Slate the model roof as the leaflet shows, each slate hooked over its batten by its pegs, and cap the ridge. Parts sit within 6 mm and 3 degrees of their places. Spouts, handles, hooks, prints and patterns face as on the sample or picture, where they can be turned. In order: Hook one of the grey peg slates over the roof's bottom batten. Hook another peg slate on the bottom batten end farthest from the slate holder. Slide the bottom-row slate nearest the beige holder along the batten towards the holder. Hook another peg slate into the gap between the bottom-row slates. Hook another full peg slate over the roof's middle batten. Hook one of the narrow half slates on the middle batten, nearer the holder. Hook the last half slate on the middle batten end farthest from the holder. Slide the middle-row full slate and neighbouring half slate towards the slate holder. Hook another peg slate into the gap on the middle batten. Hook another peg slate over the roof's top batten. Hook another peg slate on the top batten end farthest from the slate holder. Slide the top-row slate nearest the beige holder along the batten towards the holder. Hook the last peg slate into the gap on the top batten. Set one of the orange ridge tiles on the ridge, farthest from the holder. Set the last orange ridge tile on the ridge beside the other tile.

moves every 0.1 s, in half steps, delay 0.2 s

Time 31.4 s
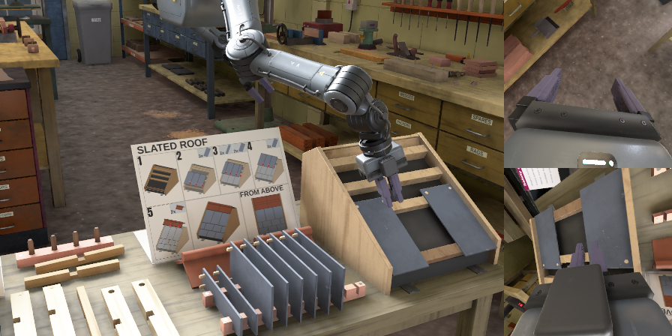C520 R578620541535594502409535477016e500545583 L520629838566574488456525414094e415530843

R396500462468494513500
R397498460468494513500
R399498461466494512500e409500527
R400502464468492513500e419522545
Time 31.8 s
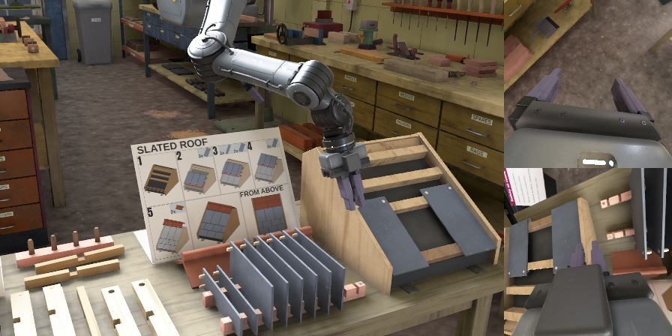C520 R555620532527594480408519465016e477546585 L520628838566574488456525414094e415530843

R412522470472494510500e438532553
R434544477478496508500
R464560489488498504500
R489562495
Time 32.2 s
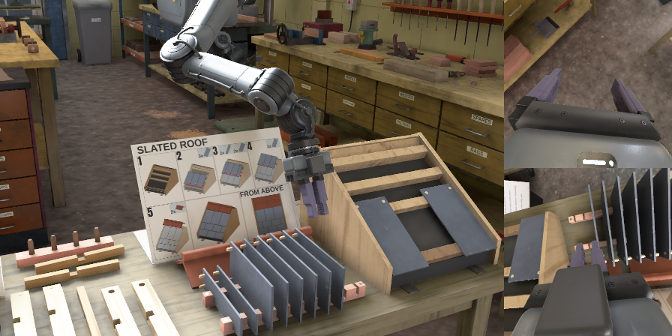C520 R535623525521590461409503459016e460550594 L520628838566574488456525414094e415530843

R501552498
R502538501
R500520500
R500506500
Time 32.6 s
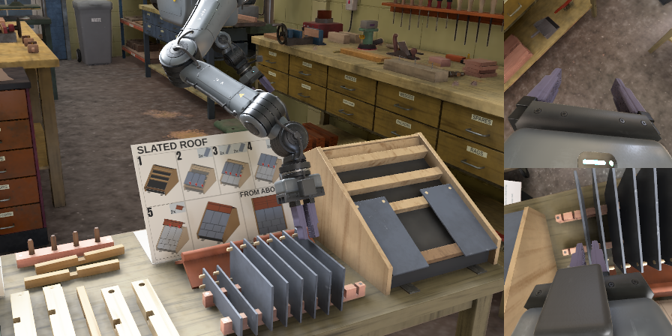C520 R532635523520588458409500458016e459553597 L520628838566574488456525414094e415530843

hold
hold
R500500500500500500484
hold
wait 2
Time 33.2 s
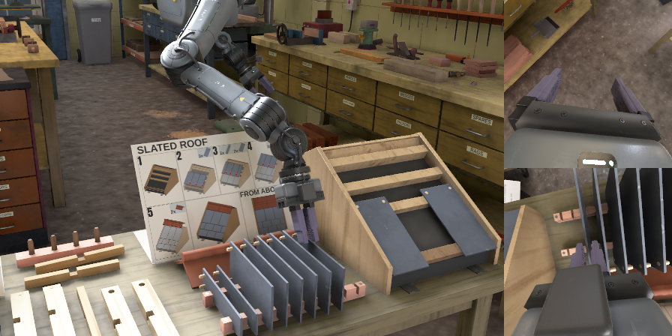C520 R532637523520588458409500458015e459553598 L520629838566574488456525414094e415530843

hold
hold
R500488500
R500466500
R501438498
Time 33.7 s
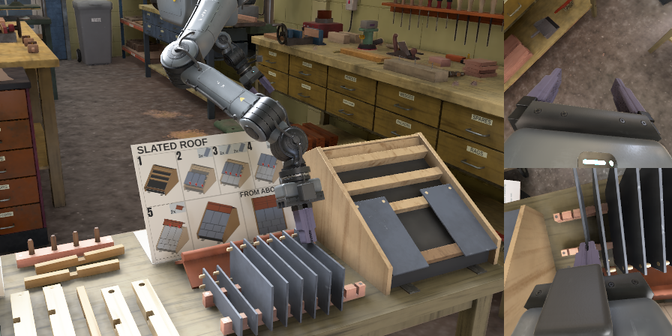C520 R532636524520588458409500458004e459553598 L520629838566574488456525414094e415530843

R503416499
R503404499e492496502
R501398498e498498499
R503396499
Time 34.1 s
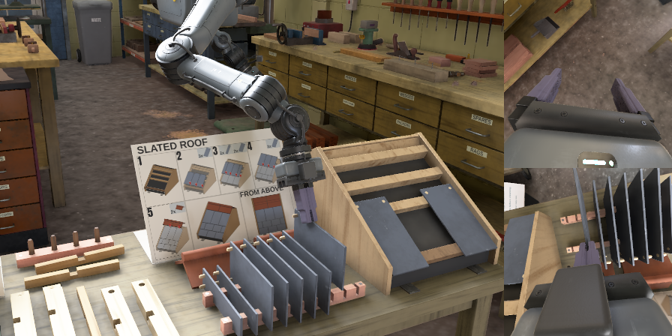C520 R532622524520589458409500458004e457551597 L520628838566574488456525414094e415530843

R506394499
R521408501504502493500e514466467
R548432507514504485500e531470463
R568464513520506480500e546488470
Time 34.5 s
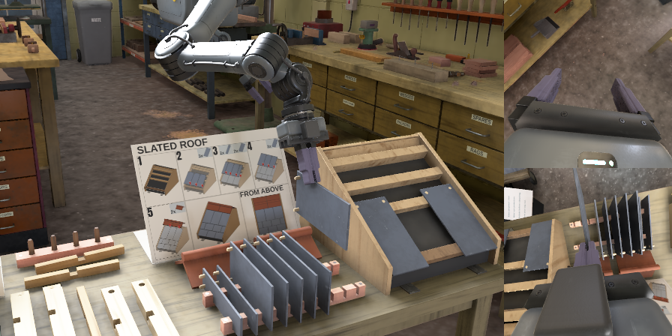C520 R533600524520589458409501458004e457548594 L520628838566574488456525414094e415530843

R578494515524506477500
R577514517524506477500
R577520517522506476500e542512494
R577522517523506475500e541512496
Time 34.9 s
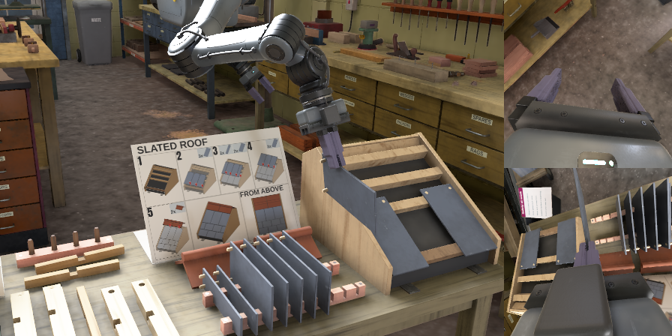C520 R548594527532591473409521464004e466545588 L520629838566574488456525414094e415530843

R577522517523506475500
R578522515524506477500
R577522517524506477500
R578518515523508475500
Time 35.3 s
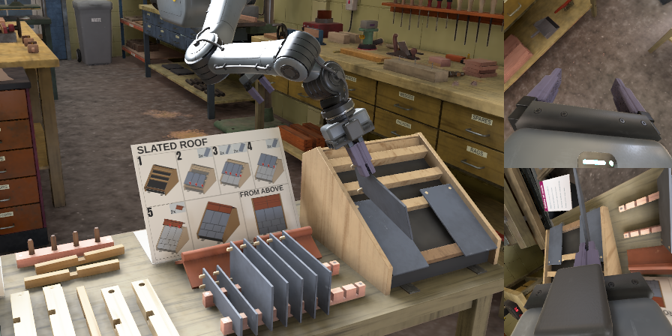C520 R565600531548587487414543474004e476548587 L520629838566574488456525414094e415530843

R576520516523506475500
R574522514524506477500
R570524517524508477500
R556526520524510477500
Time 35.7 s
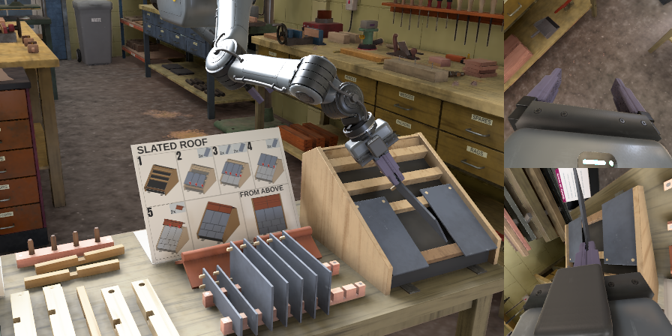C520 R582605534562578501422562488004e488551587 L520628838566574488456525414094e415530843

R536534526524510477500
R518544528526510479500
R504550531525512480500
R499546528523512484500
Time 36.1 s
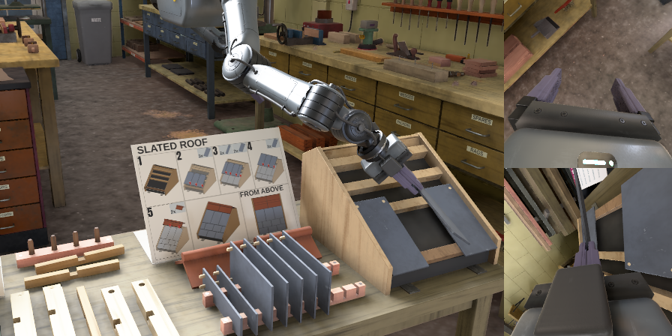C520 R593612539575566510434574507004e498555590 L520628838566574488456525414094e415530843

R496536524519510486500
R497520515512508489500
R498508506
hold
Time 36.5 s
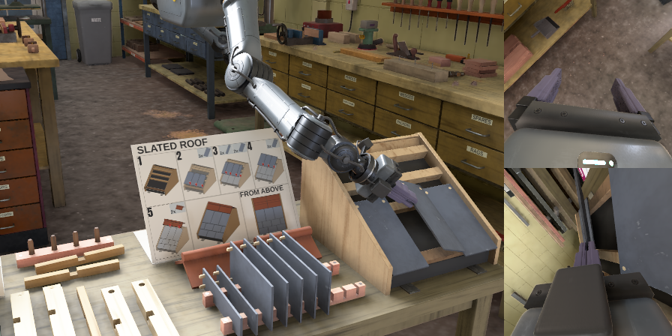C520 R593621545583555513444579524004e499560595 L520628838566574488456525414094e415530843

hold
hold
hold
hold
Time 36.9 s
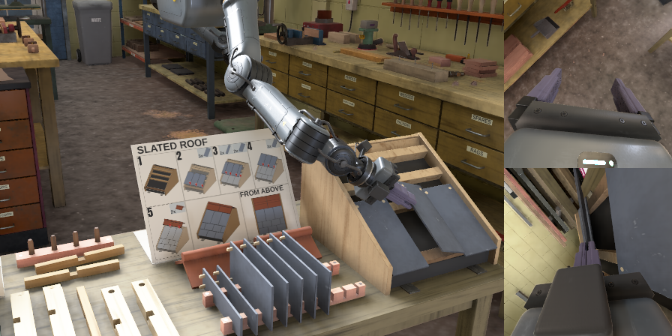C520 R593622545583554513445579525004e499562596 L520628838566574488456525414094e415530843

R499498497
hold
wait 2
R501506506499500497508
R501514510501498498500
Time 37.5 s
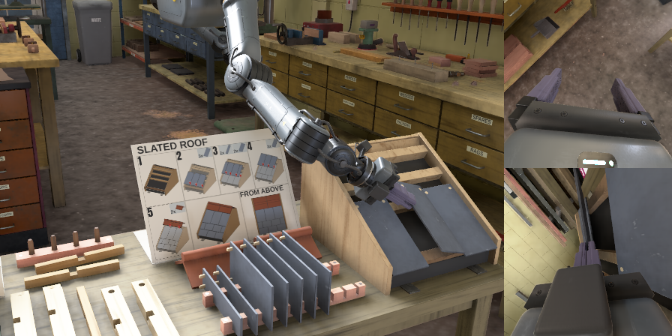C520 R593622545583554513445579525004e499561596 L520628838566574488456525414094e415530843

R496520509498496506500
R493518507492492512500
R489520510491486518500
R487524509489484524508
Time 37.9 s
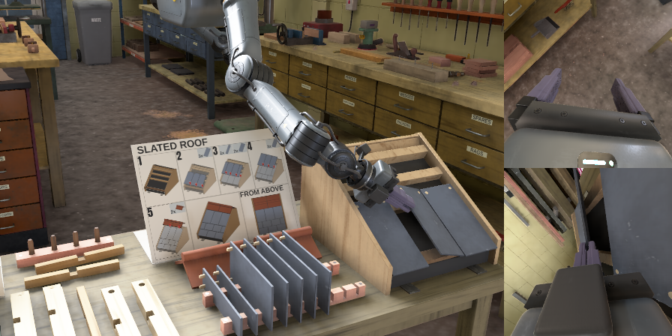C520 R592625547582556513443578523005e499561596 L520628838566574488456525414094e415530843

R489522510489486524508
R490518508490488520508
R493512507494490513508
R498504503497496505508
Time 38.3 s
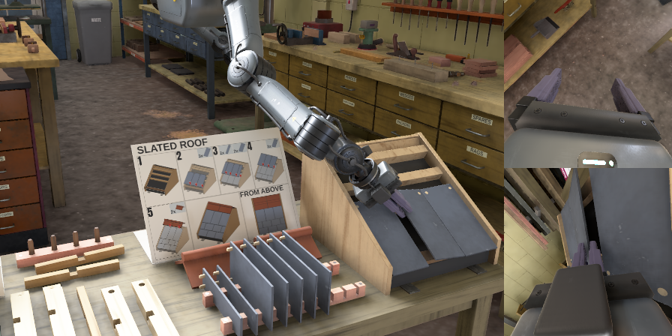C520 R590629548571568517430570512010e501559594 L520629838566574488456525414094e415530843

hold
hold
R499502502500498500510
R499502502500498500505
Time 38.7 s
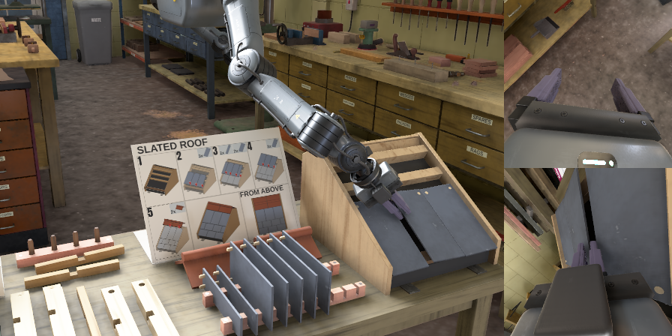C520 R590630548568571517427568509011e501558593 L520629838566574488456525414094e415530843

R493508503500498504500
R493506503496494514500
R493504503490486522500
R493498500487482527500
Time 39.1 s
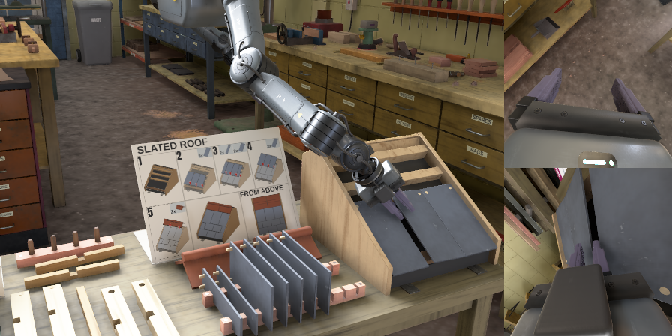C520 R591629549567572518426567507020e502557592 L520629838566574488456525414094e415530843

R493486496487484527500
R494470491490488522500
R488454485492490516500
R467454474488492511500
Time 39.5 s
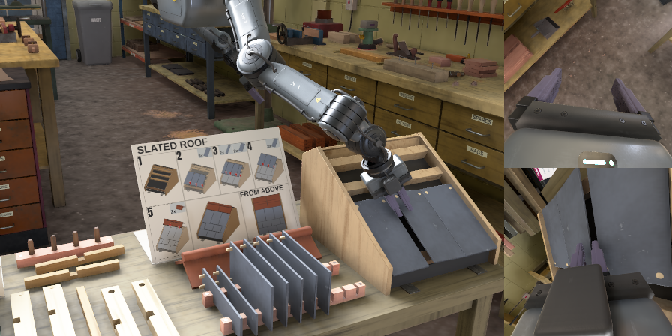C520 R589628548549585517414551493016e506552589 L520628838566574488456525414094e415530843

R439464465486496507500
R415484462483496508500
R403496459480496509500e416492491
R401500458478496508500e411490495
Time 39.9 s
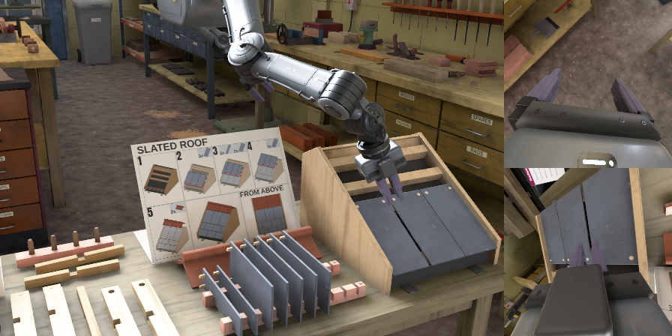C520 R580619542541590511411543484016e501547585 L520628838566574488456525414094e415530843

R401502458478496508500
R400502459480496509500
R401502458480496509500e429500514
R400502457477494509500e431502518
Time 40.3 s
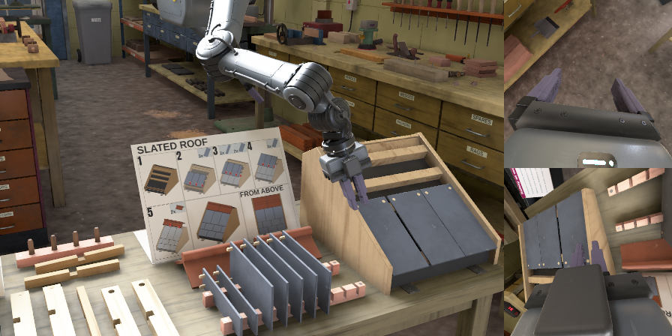C520 R558619533535594497409533475016e483546584 L520629838566574488456525414094e415530843

R398502458477494509500
R400500459477496509500
R402500456478496508500e442502527
R402500456480496509500e453516536
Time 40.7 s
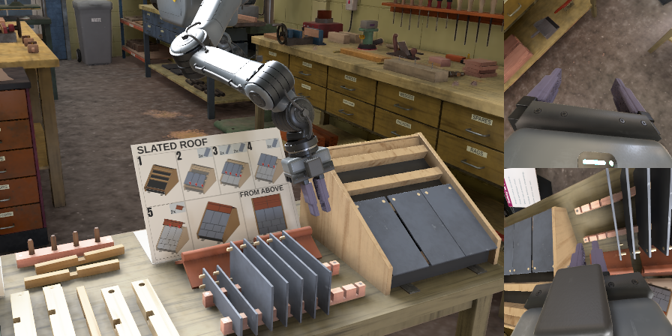C520 R535619523529594483408522467016e467546588 L520628838566574488456525414094e415530843

R401500458479496510500e457522541
R400500459477496509500e457516541
R402504460478496508500e456504536
R416524465481496507500
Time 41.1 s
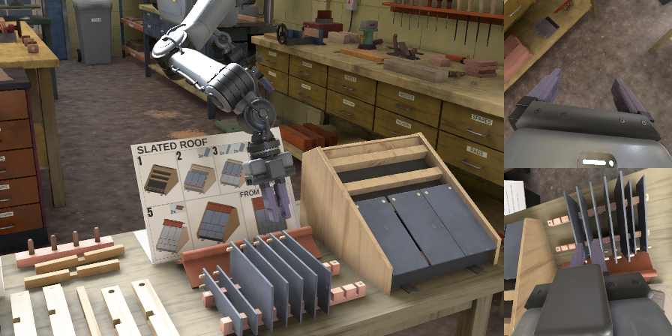C520 R513619514523592469409510461016e455548595 L520629838566574488456525414094e415530843

R436546473487498506500
R467560486492500505500
R492564495
R503554499498500499500
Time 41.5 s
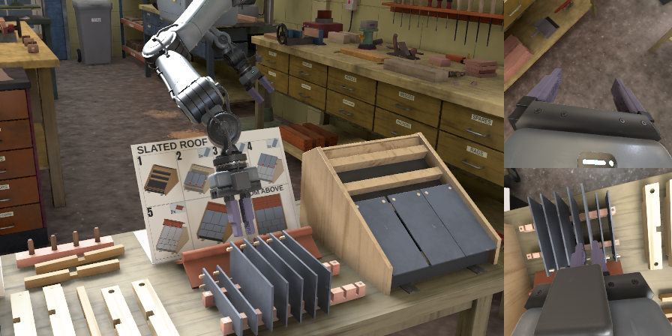C520 R496626507520589459409501458016e448549601 L520629838566574488456525414094e415530843

R502538501
R499520502
hold
hold
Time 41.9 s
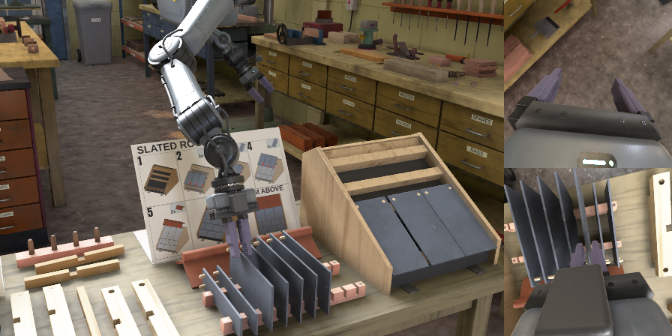C520 R496636507520588458409500458016e452552602 L520628838566574488456525414094e415530843

R500500500500500500484
hold
hold
hold
hold
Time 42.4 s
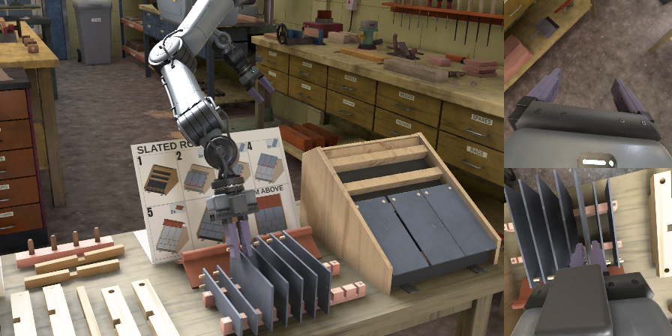C520 R496637507520588458409500458014e452552602 L520629838566574488456525414094e415530843

hold
R500494500
R500474500
R501450498
R502422497
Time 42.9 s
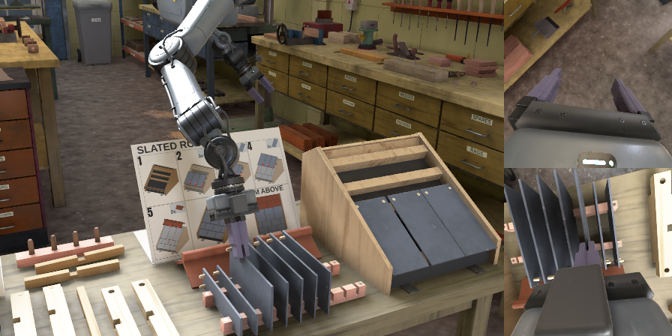C520 R496636507520588458409500458004e452552602 L520628838566574488456525414094e415530843

R501406498e481490504
R501398498e493502507
R502394501e499500502
R504392500e496484488
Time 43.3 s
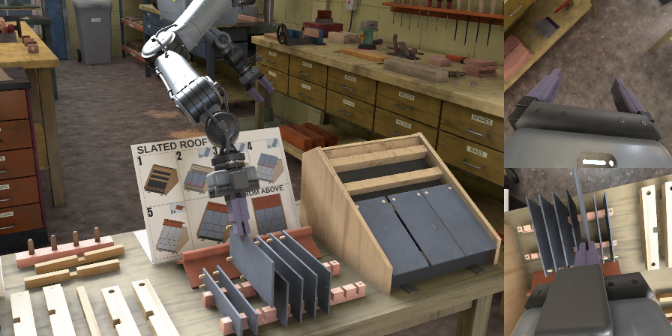C520 R496621507520589458409500458004e448549602 L520629838566574488456525414094e415530843

R514396504502500497500
R541416517508502491500e505468470
R570442531514504485500e518476469
R592474542519504481500e531494475
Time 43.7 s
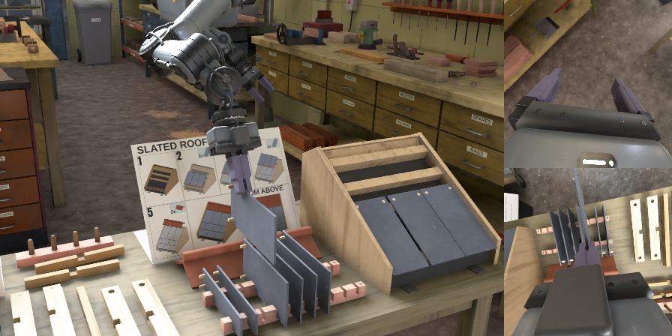C520 R497598508520589459409501458004e447546600 L520629838566574488456525414094e415530843

R601496546520506480500e529496478
R603508547520506480500e525494480
R602508549520504480500e522494481
R602508549521504478500e527500484
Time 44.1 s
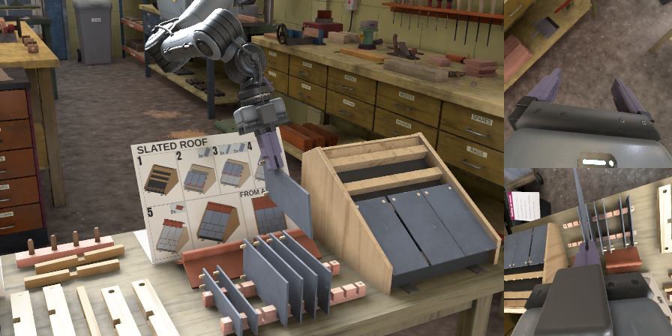C520 R516591516530590470409518463004e452543594 L520628838566574488456525414094e415530843

R600508548521506478500e536514488
R600508548521506478500e537514491
R602508549521504478500e535510489
R601506546521504478500e540518493
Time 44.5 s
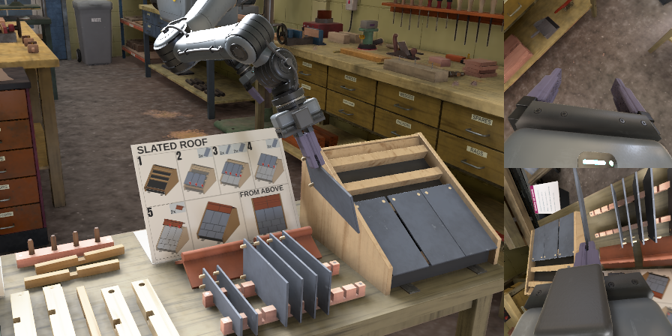C520 R538593527543589483412537471004e458543590 L520628838566574488456525414094e415530843

R600506548520506480500
R600506548520506480500
R600506548521504478500e542516498
R599506545521506478500e539514499
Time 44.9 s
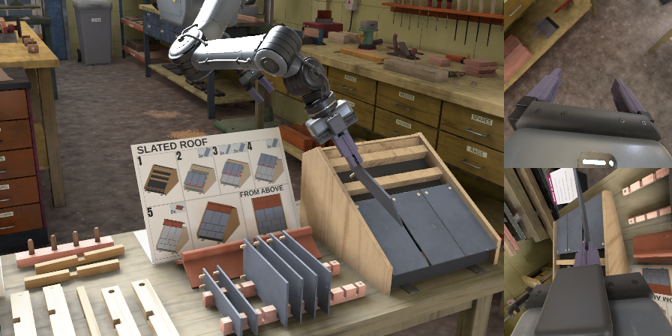C520 R560595538556583495418554482004e468548589 L520629838566574488456525414094e415530843

R592508545523506479500
R572520547524508477500
R546534544524512477500
R519546541526514479500e507558555
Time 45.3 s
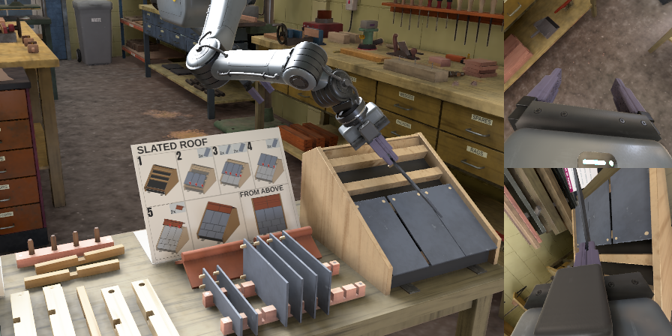C520 R582597548568573506427568496004e478552590 L520629838566574488456525414094e415530843

R503550535526512481500e504554557
R496544528523510484500
R494532520516508486500
R496518509507506493500
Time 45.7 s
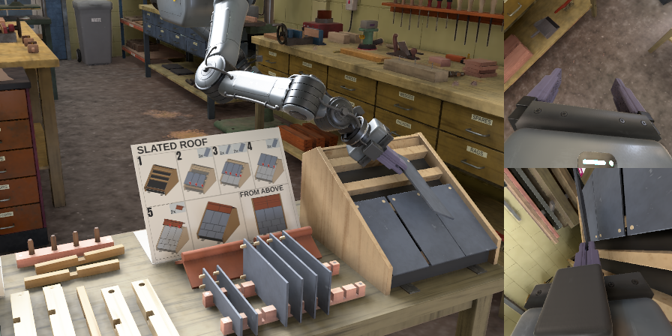C520 R588607557580559512439578517004e481564600 L520628838566574488456525414094e415530843

R499506502502502497500
hold
hold
R498508506500500500508
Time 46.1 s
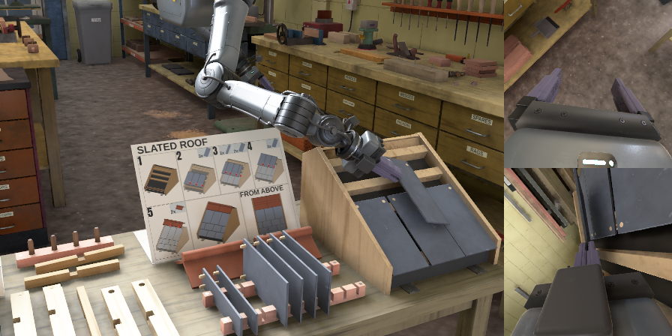C520 R588612560584553513445580525004e480568605 L520628838566574488456525414094e415530843

R497520512
R494526513497496505500
R488528511493492510500
R484532511492490516500
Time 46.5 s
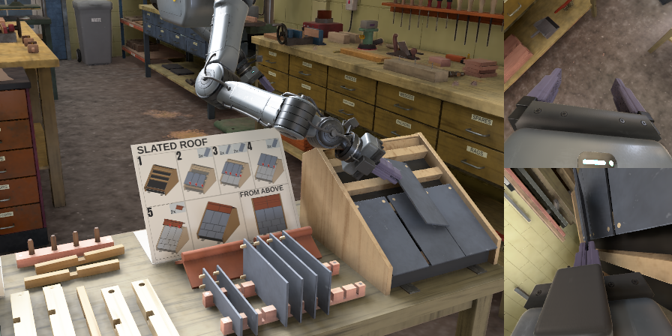C520 R587614561583554513445580525004e480569606 L520629838566574488456525414094e415530843

R485528512493490515508
R491518511495492511508
R497508505497496505508
R499502502499498502508
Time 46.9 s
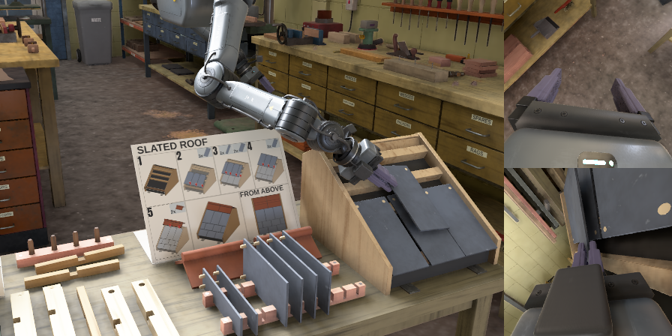C520 R585619563578560515438576519009e479568605 L520629838566574488456525414094e415530843

hold
R500500500499500502510
R500500500497500501505
R499502502498498503500
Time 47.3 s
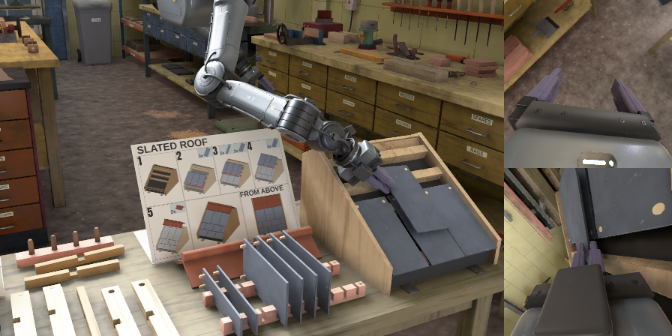C520 R585620564577562516436575518010e479567604 L520629838566574488456525414094e415530843

R494502501494492513500
R493500500490486522500
R493500496487482527500
R495496492487482527500
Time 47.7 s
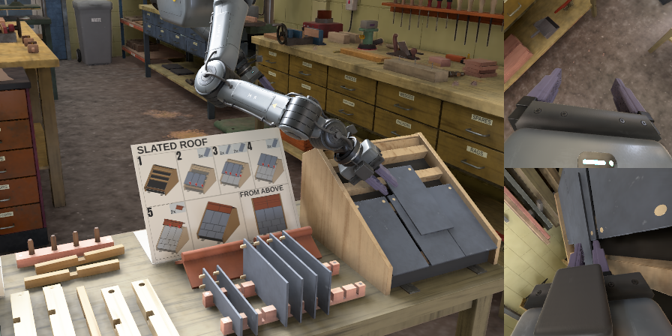C520 R585620564573566516432572514015e480566602 L520629838566574488456525414094e415530843

R499480490487484527500
R497464486488484526500e528442446
R484454473489488517500e503430444
R463456462489494510500e474434455
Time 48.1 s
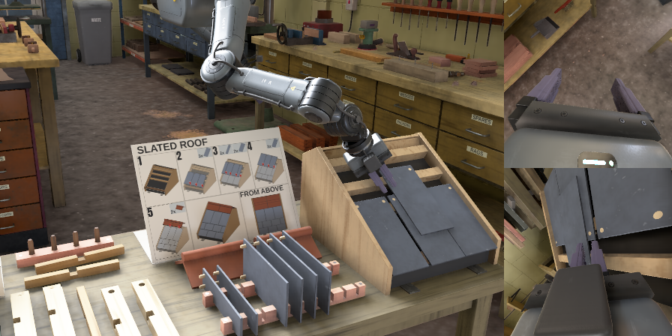C520 R583619562556581517418557498015e485558593 L520629838566574488456525414094e415530843

R435478453485496509500e454454475
R414500449482496510500e445474493
R406510446482496510500e444490506
R407512445480496509500e446494510
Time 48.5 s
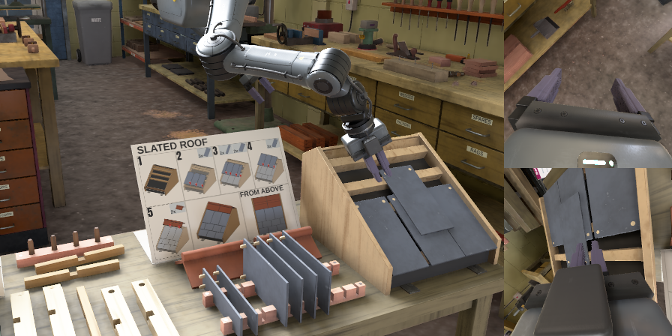C520 R575610554546588512413547488015e481545583 L520629838566574488456525414094e415530843

R407512445479496510500
R405512444479496510500
R407510445479494510500e451494516
R405510444479494510500e458508525
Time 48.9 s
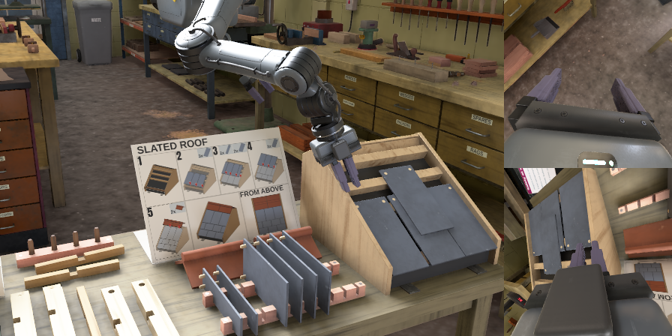C520 R554613542539592500410538478015e468542585 L520628838566574488456525414094e415530843

R407510445480496509500e461514527
R407510445479496510500e464518529
R405510444479496510500e469522533
R407510445479496510500e476528534
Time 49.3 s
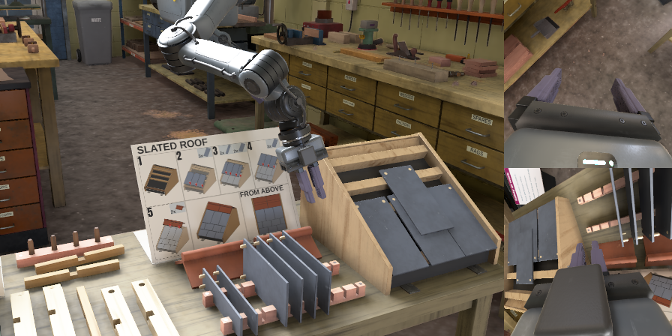C520 R534615530533593487409528470015e458542590 L520629838566574488456525414094e415530843

R406510446479496510500e475522531
R407510445479496510500e477516528
R405510444479496510500e479510525
R410516447480496509500e478502519
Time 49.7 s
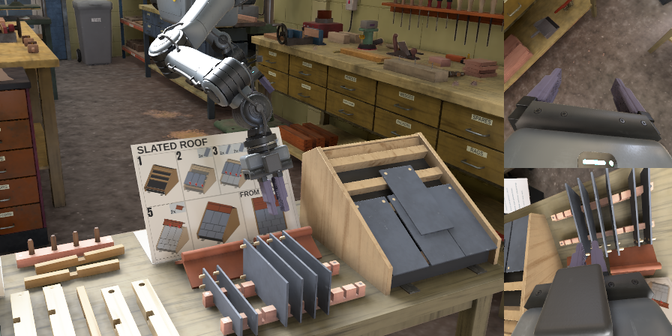C520 R513617518526593473408515463015e452547597 L520629838566574488456525414094e415530843

R424538456483496508500
R442564465486496507500
R470582480
R492590495
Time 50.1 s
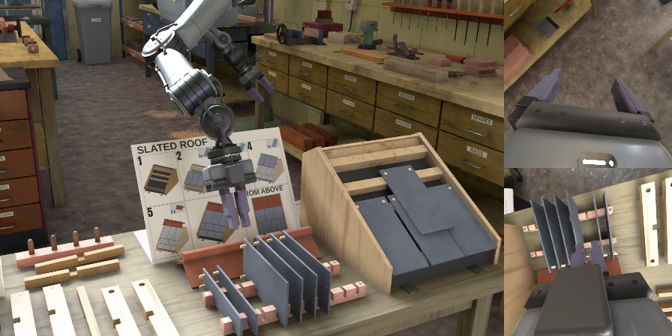C520 R493622506521590461409503459015e448548601 L520629838566574488456525414094e415530843

R501584498
R503572499
R503554499
R502538501
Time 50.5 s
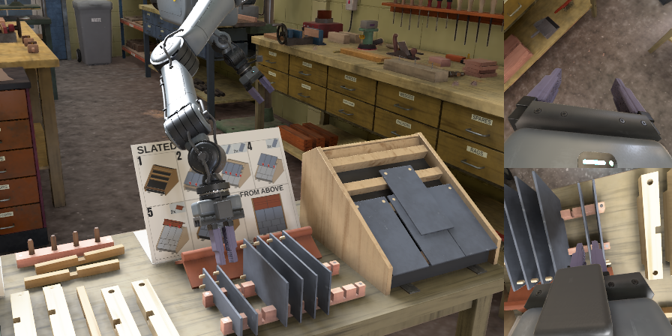C520 R489640503520589458409501458015e454552600 L520628838566574488456525414094e415530843

R502518501
hold
hold
R500500500499500502485
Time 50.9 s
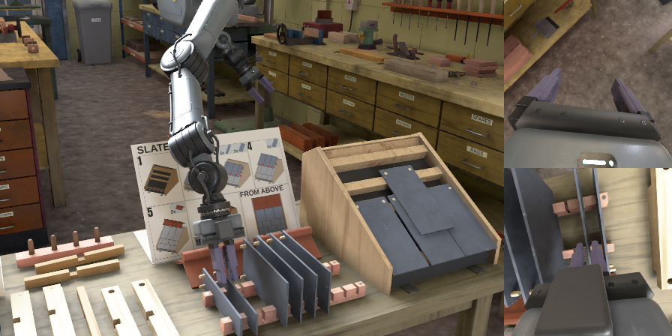C520 R489649503520588458409501458015e460555599 L520628838566574488456525414094e415530843

hold
hold
hold
hold
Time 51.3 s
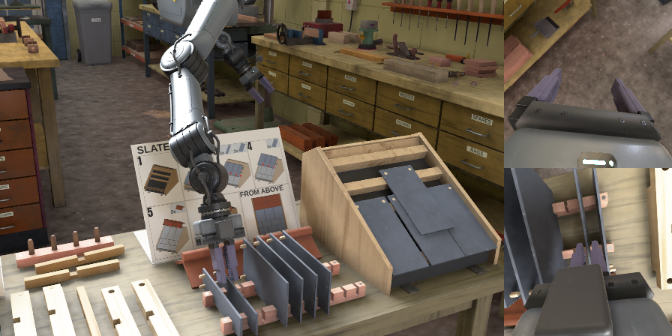C520 R489649503519588457409500458015e459555599 L520628838566574488456525414094e415530843

hold
R500486500
R500462500
R499436497
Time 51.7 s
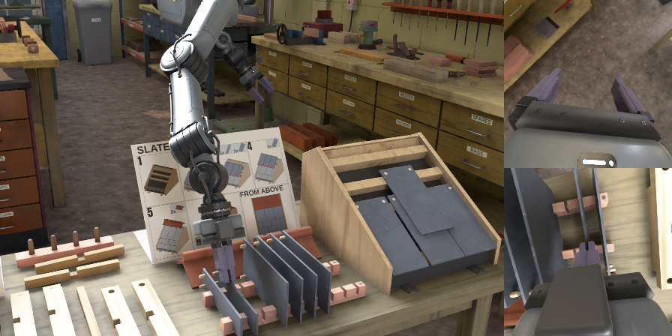C520 R489649504519588458409500458004e459555599 L520629838566574488456525414094e415530843

R499412497
R500398500
R500392500498500499500
R513396506502502497500e482492505
